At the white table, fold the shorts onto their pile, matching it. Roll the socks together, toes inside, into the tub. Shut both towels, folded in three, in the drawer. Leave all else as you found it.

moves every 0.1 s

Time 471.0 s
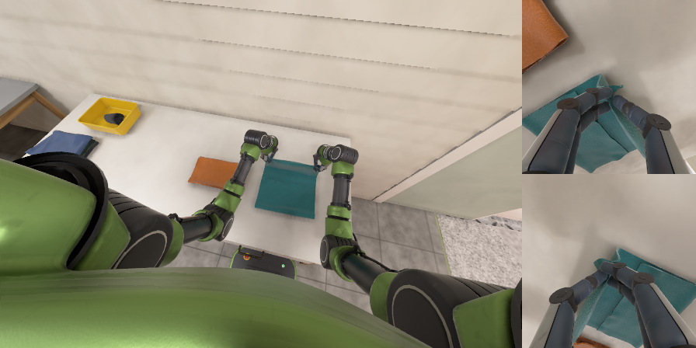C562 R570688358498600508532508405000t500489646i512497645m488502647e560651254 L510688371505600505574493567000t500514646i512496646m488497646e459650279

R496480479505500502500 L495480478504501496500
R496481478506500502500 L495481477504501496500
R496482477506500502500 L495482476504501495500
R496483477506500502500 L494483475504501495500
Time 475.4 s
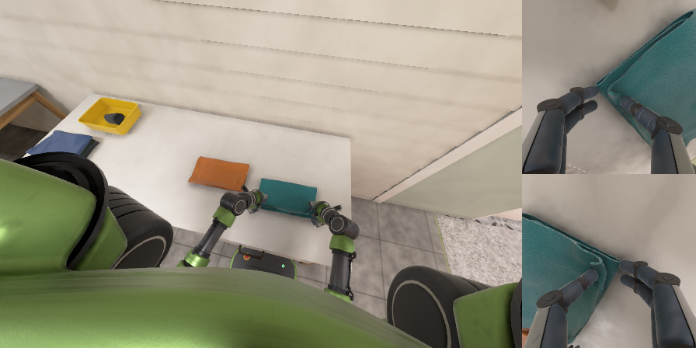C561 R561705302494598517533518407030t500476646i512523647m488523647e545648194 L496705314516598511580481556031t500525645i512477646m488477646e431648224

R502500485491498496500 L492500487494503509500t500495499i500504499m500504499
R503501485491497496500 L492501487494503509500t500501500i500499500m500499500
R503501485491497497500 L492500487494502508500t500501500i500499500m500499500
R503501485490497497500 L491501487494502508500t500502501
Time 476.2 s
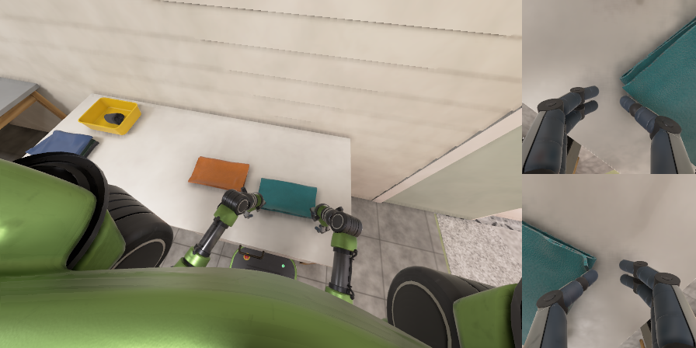C561 R563702293501600499540498409030t500476646i512523647m488523647e546648195 L491702306499600499586501552029t500524646i512478646m488477646e430649225

R502474498500494500500 L496473500500505499500
R502473498501494500500 L495473501500504499500
R502473498501494500500 L495473500500504499500
R503473499501494501500 L496473500500504500500
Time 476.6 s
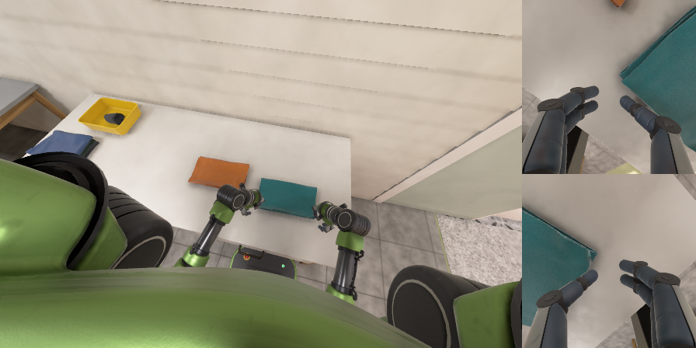C561 R564693292501600500547499412030t500476646i512523647m488523647e545648196 L489693307500600499588500547029t500524646i512478646m488477646e431649224

R503474499500494501500 L496474500500504500500
R502482499 L498482501500503500500
hold
L499497500
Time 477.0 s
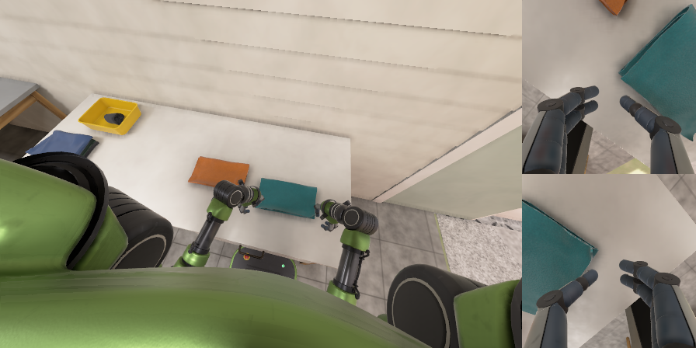C561 R564687292500600500551500414030t500476646i512523647m488523647e544649198 L488687307501600500590500544029t500524646i512478646m488477646e433649225

hold
hold
hold
B498501500
B491503500
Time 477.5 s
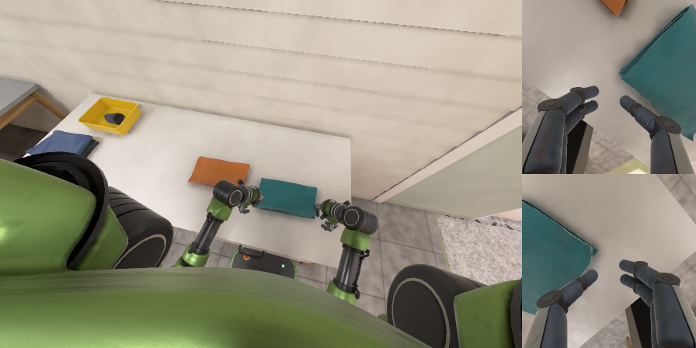C562 R564687292500600500551500414030t500476646i512523647m488523647e544649198 L488687307500600499590500544029t500524646i512478646m488477646e433649225

B480507500
B468511500
R497497495 B458515500
B450518500
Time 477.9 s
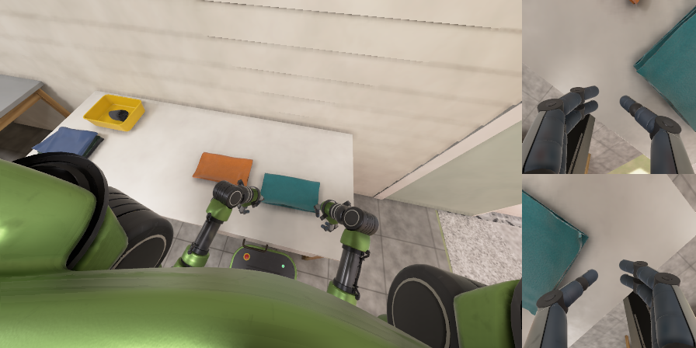C562 R564687291500600499551499414030t500476646i512523647m488523647e543649196 L488687306500600499590500545029t500524646i512478646m488477646e431649223

B443521500
B438523500
B435523500
B434523500
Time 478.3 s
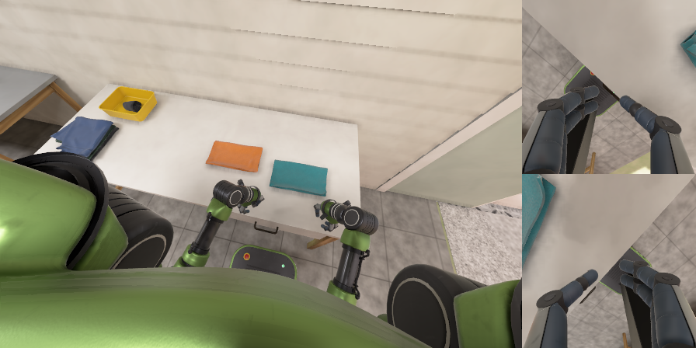C562 R564687292500600499551500414030t500476646i512523647m488523647e544649198 L488687307500600499590500545029t500524646i512478646m488477646e433649225

B434523500
B437523500
B441521500
B448519500
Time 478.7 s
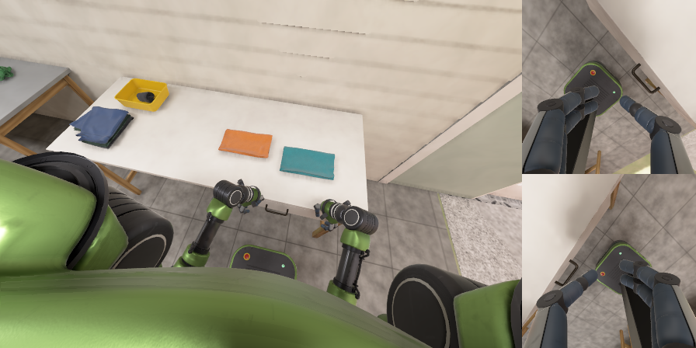C561 R565687293500600500551500414030t500476646i512523647m488523647e545649199 L488687307501600500590500545029t500524646i512478646m488477646e433649226

B456516500
B465513500
B475509500
R502501503500500500500 B486505500
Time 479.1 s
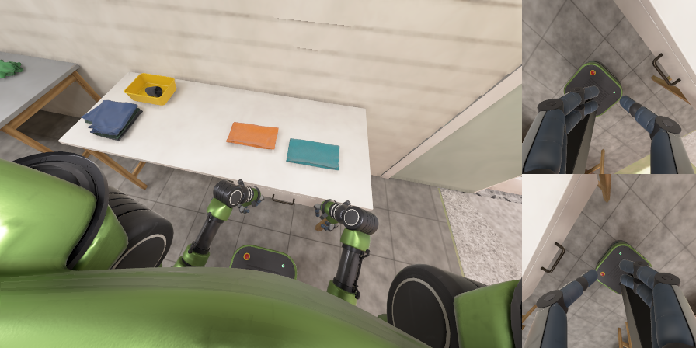C561 R565687293500600500551500414030t500476646i512523647m488523647e544649198 L489687308501600500590499544029t500524646i512478646m488477646e433649225

hold
hold
hold
hold
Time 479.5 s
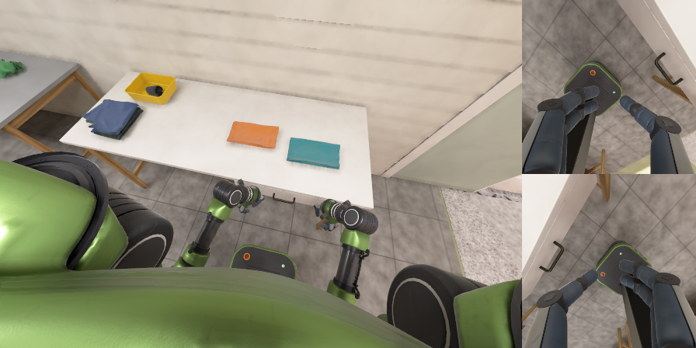C562 R564687292500600500551500414030t500476646i512523647m488523647e544649197 L488687307500600499590500545029t500524646i512478646m488477646e432649224

hold
hold
R499500499
R500504500e500504500 L500499500e501504501
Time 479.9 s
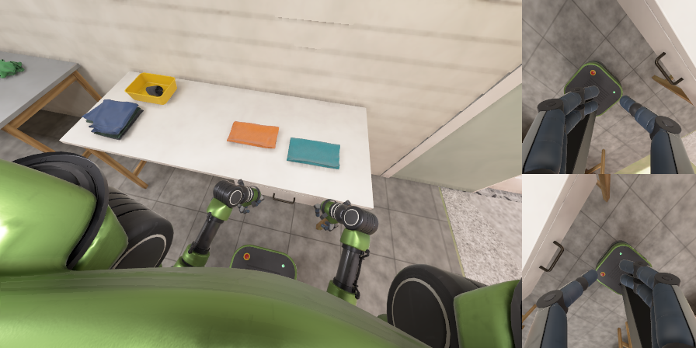C561 R564687292500600500551500414030t500476646i512523647m488523647e544649198 L488687307501600500590500545029t500524646i512478646m488477646e433649225

R500509500e500509500 Le501509502
R500513500e500514500 Le502516504
R500517500e500518500 Le503520505
R500520500e500522500 Le503524507
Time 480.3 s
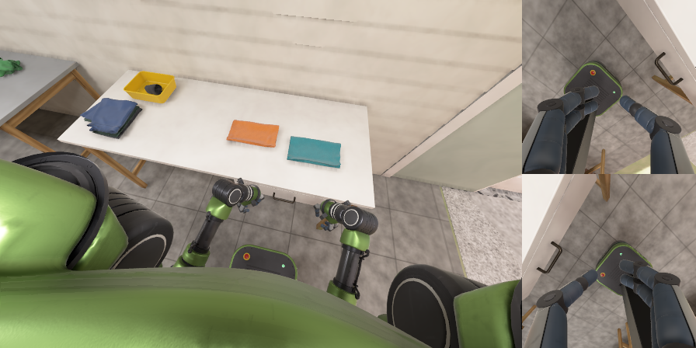C561 R564687292500600500551500414030t500476646i512523647m488523647e544649198 L488683307501600499590500545029t500524646i512478646m488477646e433650226

R500523500e500524500 Le504527508
R500524499e500525500 Le505529509
R500524499e500525500 Le505528510
R500522499e500523500 Le505527510
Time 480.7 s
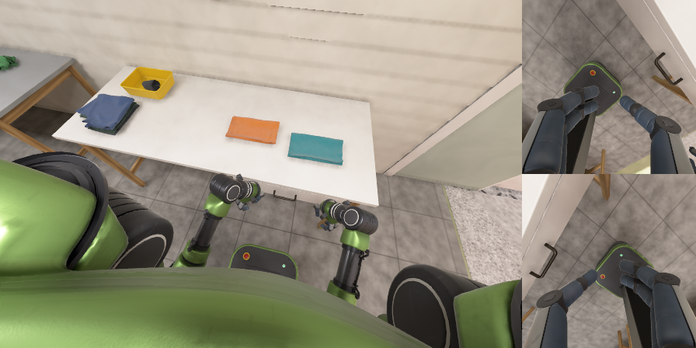C561 R564687292500600500551500414030t500476646i512523647m488523647e544649198 L488675307501600500590500545029t500524646i512478646m488477646e435651228

R500520500e500521500 Le505524510
R500516500e500517500 Le504520508
R500512500e500512500 L500500500
Re500507500
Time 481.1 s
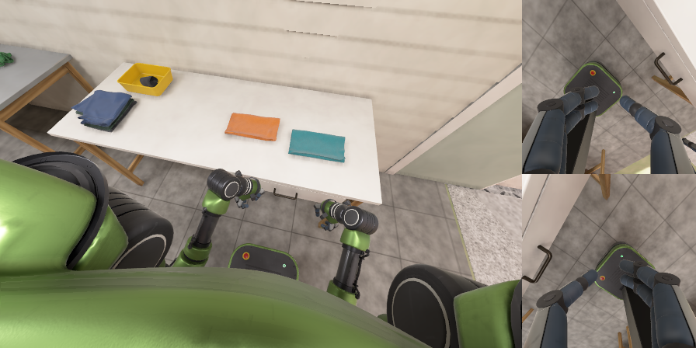C562 R564687292500600500551500414030t500476646i512523647m488523647e544650198 L488669307501600500590500544029t500524646i512478646m488477646e436652231

hold
R500501499
hold
hold
R499500500501496499500t500499500i500501500m500501500 L498499503t500507500i500493500m500493500
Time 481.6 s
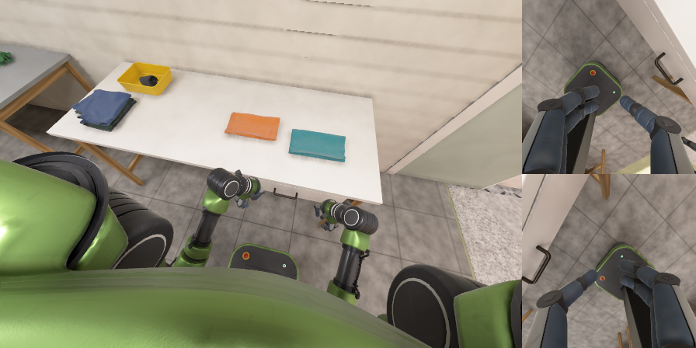C561 R564687292500600500551500414030t500476646i512523647m488523647e544649198 L488668307500600499590500545030t500524646i512477646m488477646e436652232

R497500500502492499500 L495498507t500513500i500487500m500487500
R495500501503486498500 L491496513
R494501501504481497500 L488494518501499499500i500492500
R493501501505478496500 L486493521
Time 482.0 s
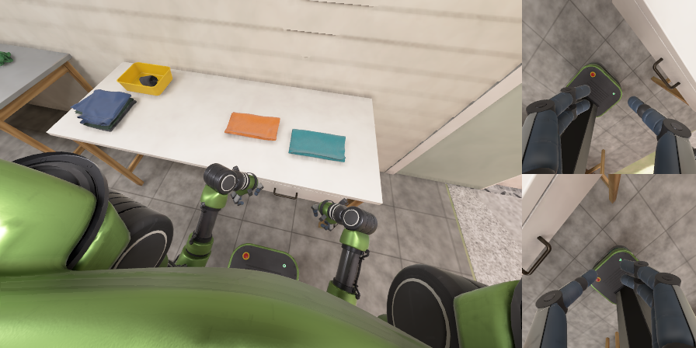C561 R563687293503600504564501423032t500475646i512524647m488524647e544649198 L485667312501600500589499545054t500536646i512465646m488465646e439652234

R493501502505477496500 L486493523
R492501502505477496500 L486494523500499500500
R491502503505477497500 L486494524
R491502503505477497500 L486494524501499500500
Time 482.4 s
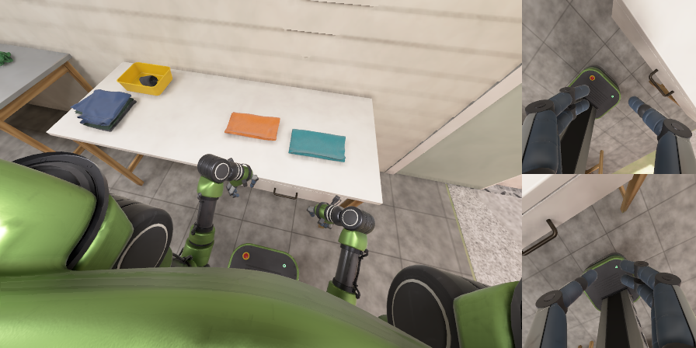C561 R560688294505599511582502443032t500475646i512524647m488524647e545649197 L481665320502600500589499546055t500537646i512465646m488465646e444654240

R490503503505477497500 L486494524501499500500
R490503504505477496500 L486495524501499500500
R490503504505477496500 L486495524
R490503504505477496500 L487496525501499499500
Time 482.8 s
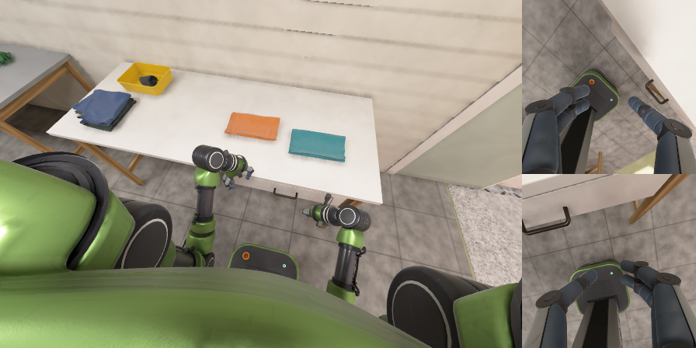C562 R557689295506598518595500467032t500475646i512524647m488524647e546649198 L476663328502600501588498547055t500537646i512465646m488465646e447655247

R489503504505477496500 L487496525
R489503504505478495500 L487497524501498499500
R488503505505478494500 L487497524
R488504505505479492500 L488498524
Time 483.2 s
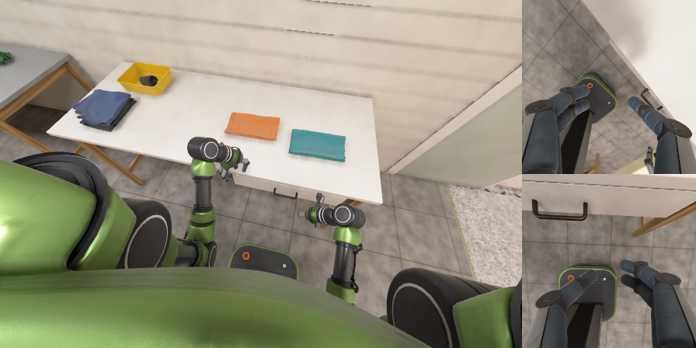C562 R553690297507596526600495493032t500475646i512524647m488524647e548650199 L472662336503600502588496548055t500537646i512465646m488465646e448655255

R487504506505479491500 L488498524500499500500
R487505506505479489500 L488498524501498500500
R486505507505479489500 L488498524501498499500
R485506507506479489500 L488498524501498499500
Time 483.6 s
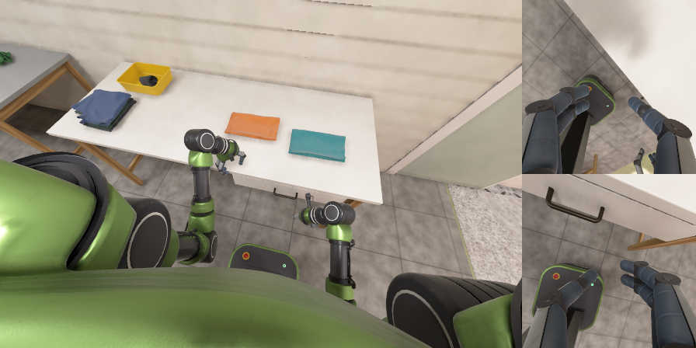C562 R549692300511594533597482516032t500475646i512524647m488524647e552650199 L468662345504600502587496550055t500537646i512465646m488465646e448654262

R484506508506479490500 L488498525
R484507508505479490500 L488498525
R484507509505480490500 L488498525501498500500
R484507509505480489500 L489498525
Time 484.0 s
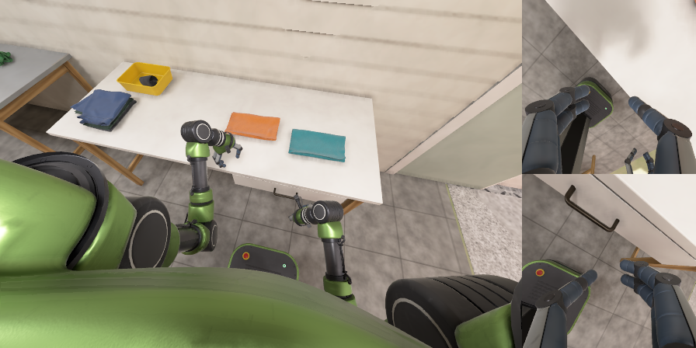C562 R544694303513590542588469537032t500475646i512524647m488524647e556651201 L464662354504600502586495551055t500537646i512465646m488465646e448653270

R484507509506480489500 L490499524501498499500
R485507508505479489500 L490499524
R487508508505479490500 L491498524501498499500
R488508508505479490500 L491498524
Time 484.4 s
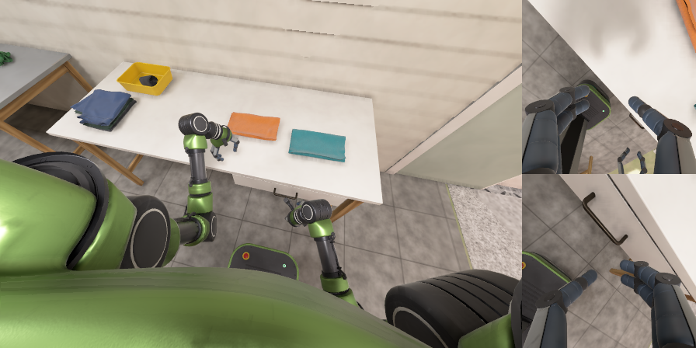C562 R539697306513585550572456554032t500475646i512524647m488524647e560651203 L461661362505600503585494553055t500537646i512465646m488465646e447652277

R489508509505479489500 L492499525501498499500
R487510511506480488500 L491500530501498499500
R486512514506482486500 L490501537501497499500
R485515517506483485500 L489502544501497499500
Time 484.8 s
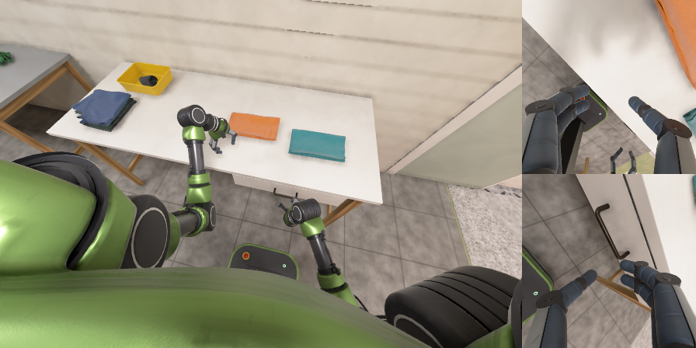C562 R535700311513580559551443565032t500475646i512524647m488524647e561652206 L458662373506600504583493555055t500537646i512465646m488465646e445649285

R485517519506484484500 L489505548501497499500
R486518520506484484500 L490508549502497499500
R488519519506484484500 L492510548502496499500
R491516515505486486500 L495509540
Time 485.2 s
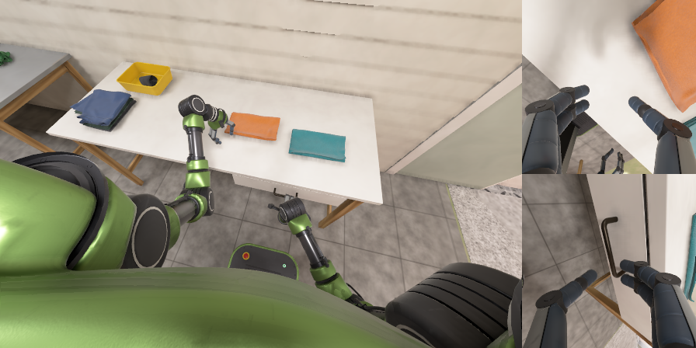C562 R530707318516573567526432568032t500475646i512524647m488524647e562653213 L455665389508600505581491558055t500537646i512465646m488465646e444644296

R495512511504489489500 L498507530502497499500
R497507506 L500504517
hold
hold
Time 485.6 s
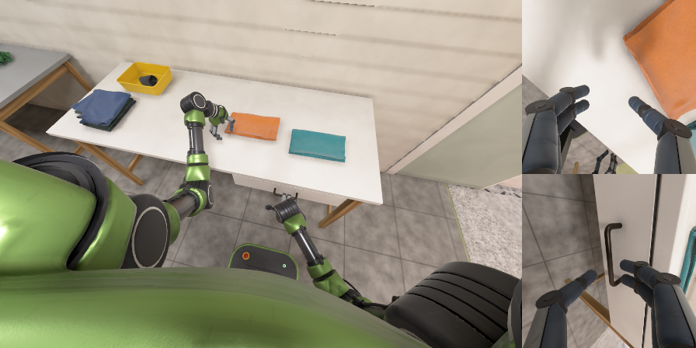C562 R529709320516570570516428568032t500475646i512524647m488524647e561654216 L454666396508599506580490560055t500537646i512465646m488465646e443641301

hold
L500499499
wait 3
R502500500
hold
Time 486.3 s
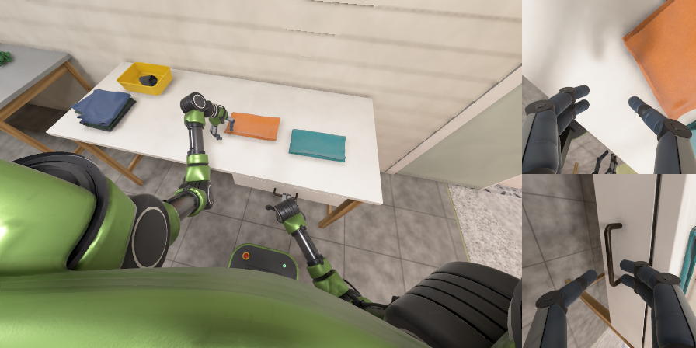C562 R529709320516570570516428568032t500475646i512524647m488524647e561654216 L454666396508599506580490560055t500537646i512465646m488465646e443642301

hold
hold
hold
R501501500
R501503502
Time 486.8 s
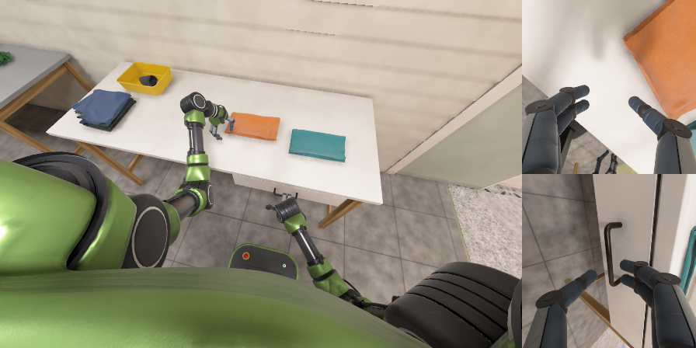C562 R530709320516570570516428568032t500475646i512524647m488524647e561654216 L454666396508599506580490560055t500537646i512465646m488465646e443642301

R501504504
R501504505
R501504505
R502504504
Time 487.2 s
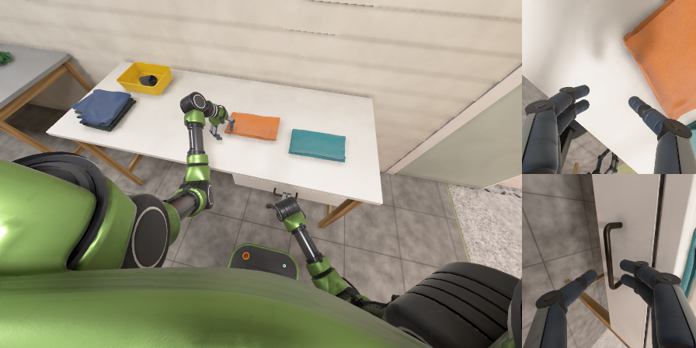C562 R530711322516570570516428568032t500475646i512524647m488524647e560654217 L454666396508599506580490560055t500537646i512465646m488465646e443642301

R502505504
R502505504
R501505504
R501504505
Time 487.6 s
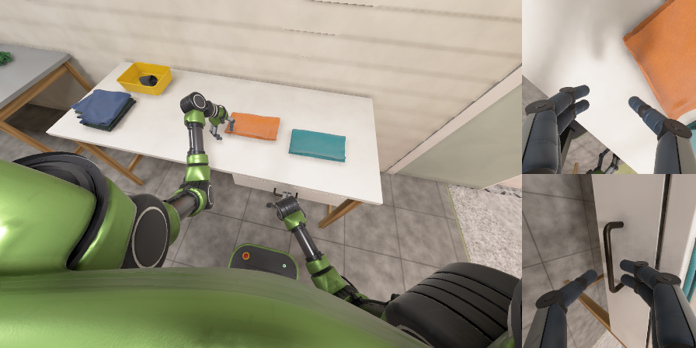C562 R530713324516570570516428568032t500475646i512524647m488524647e560654218 L454666396508599506580490560055t500537646i512465646m488465646e443642301

R501504505
R501504505
R501504504
R502505504
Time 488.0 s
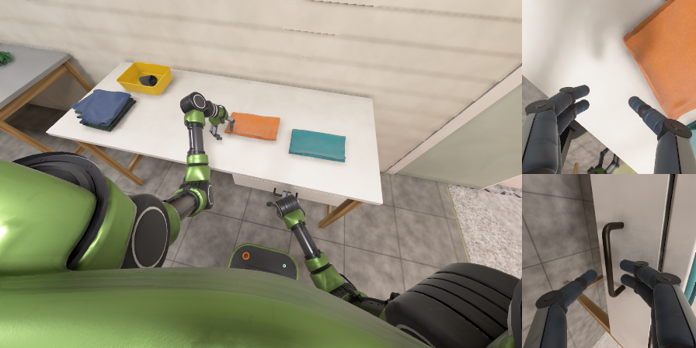C562 R531714326516570570516428568032t500475646i512524647m488524647e559654220 L454666396508599506580490560055t500537646i512465646m488465646e443642301

R502505504
R502505504
R501504505
R501504505
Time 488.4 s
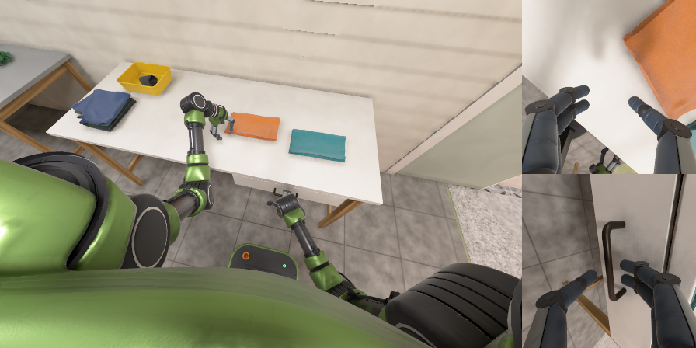C562 R531716328516570570516428568032t500475646i512524647m488524647e558655221 L454666396508599506580490560055t500537646i512465646m488465646e443642301

R501504505
R501504504
R501505504
R502504503
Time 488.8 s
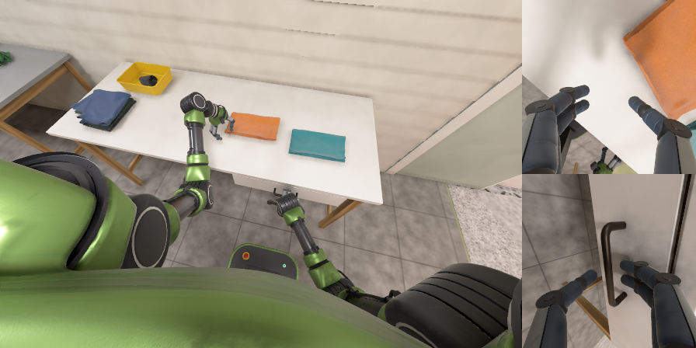C562 R531718329516570570516428568032t500475646i512524647m488524647e557655223 L454666396508599506580490560055t500537646i512465646m488465646e443642301

hold
R501500500
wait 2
Rt500506500i500495500m500495500
hold
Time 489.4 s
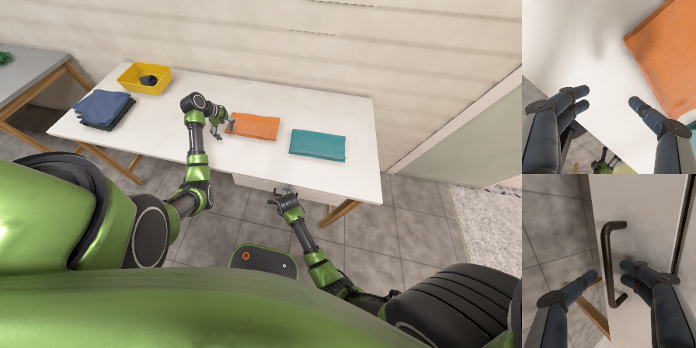C562 R532718330516570570516428568027t500477646i512522647m488522647e557655223 L454666396508599506580490560055t500537646i512465646m488465646e443642301

Ri500495500m500495500
Rt500506500i500495500m500495500
Rt500505500i500495500m500495500
Rt500506500i500495500m500495500
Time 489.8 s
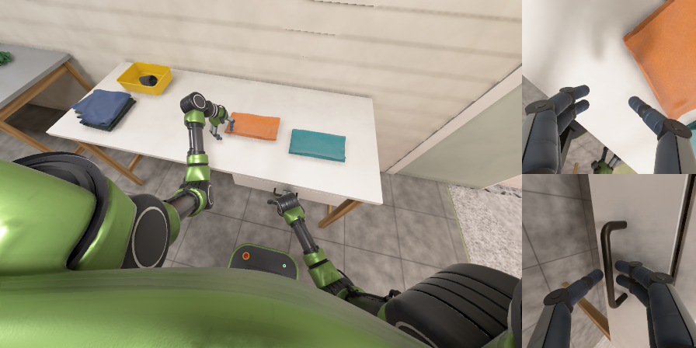C562 R532718330516570570516428568015t500484646i512516647m488516647e557655223 L454666396508599506580490560055t500537646i512465646m488465646e443642301

Rt500506500i500495500m500495500
Rt500506500i500495500m500495500
Rt500506500i500495500m500495500
Rt500503500i500494500m500494500
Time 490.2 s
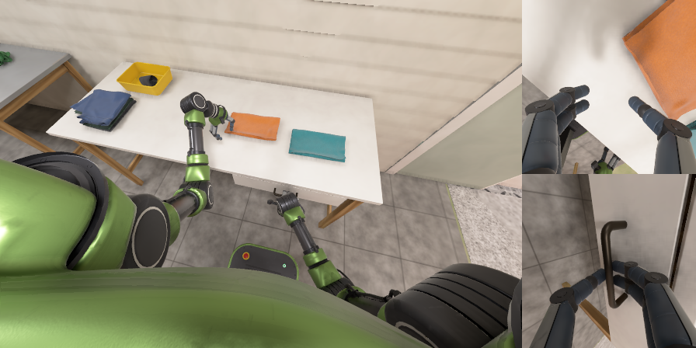C562 R532718330516570570516428568005t500489646i512511647m488511647e557655223 L454666396508599506580490560055t500537646i512465646m488465646e443642301

Rt500500499i500494500m500494500
Rt500503499i500498499m500498499
Rt500514494i500492496m500492496
Rt500523488i500486492m500486492
Rt500526484i500481489m500481489
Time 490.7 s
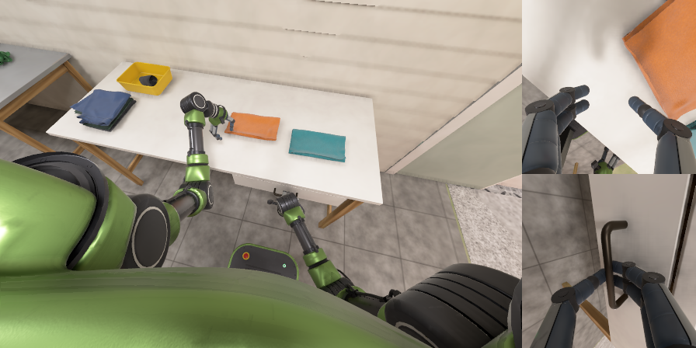C562 R532719330516570570516428568000t500492645i512508646m488508646e557655223 L454666396508599506580490560055t500537646i512465646m488465646e443642300

Rt500524485i500481490m500481490
Rt500522487
Ri500484492m500484492
Rm500485493
hold
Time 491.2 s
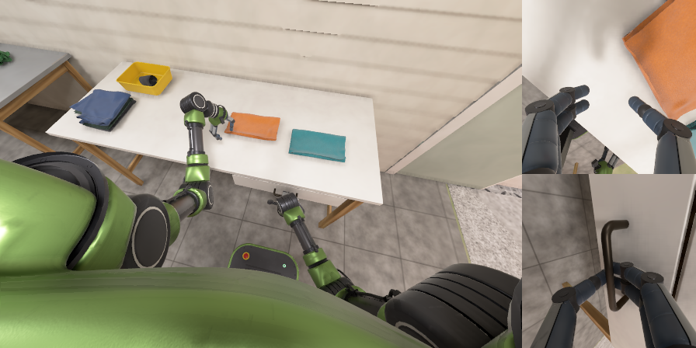C562 R532719330516570570516429568000t500495643i512505645m488504645e557655223 L454666395508599506580490560055t500537646i512465646m488465646e443642300

hold
R499495497
R499495495
R498495493
R498495491
R498495489
